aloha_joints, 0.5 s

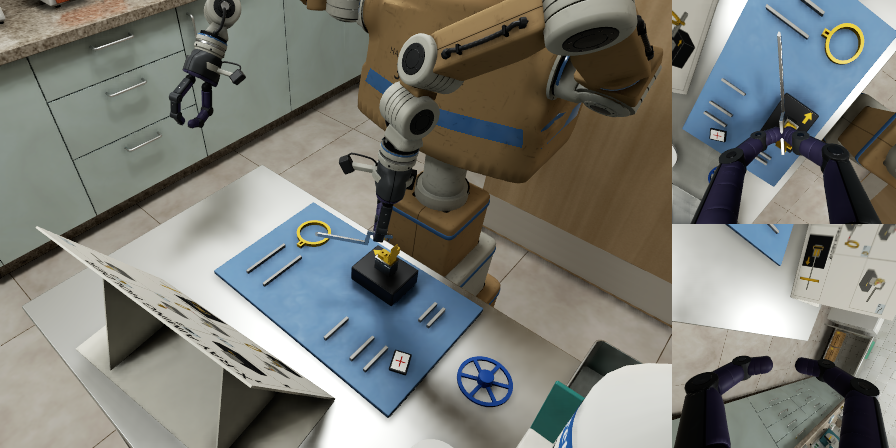R joints 100 75 -79 132 -74 -15 127, 435 -350 217, 65 14 -75, 70 28 66, 22, tips 0 -20 130, 0 19 131. L joints 132 2 -124 114 -44 17 -123, 349 75 149, 12 -7 -99, -80 -60 -5, 0, tips 0 5 145, 0 -9 146. Torso joints 518. Base. Camera 864 452 768, -53 -49 -69, -68 74 0
[2.300, 0.038, -2.164, 1.991, -0.760, 0.303, -2.150, 0.00, 0.000, 0.005, 0.145, 0.000, -0.009, 0.146, 1.741, 1.304, -1.371, 2.312, -1.285, -0.259, 2.213, 0.18, 0.000, -0.020, 0.130, 0.000, 0.019, 0.131, 0.518, 0.000, 0.000, 0.000]

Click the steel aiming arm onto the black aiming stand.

[2.295, -0.084, -2.222, 1.950, -0.687, 0.339, -2.720, 0.00, 0.000, -0.020, 0.129, 0.000, 0.030, 0.117, 1.740, 1.302, -1.371, 2.312, -1.285, -0.260, 2.215, 0.18, 0.000, -0.019, 0.130, 0.000, 0.019, 0.131, 0.518, 0.000, 0.000, 0.000]
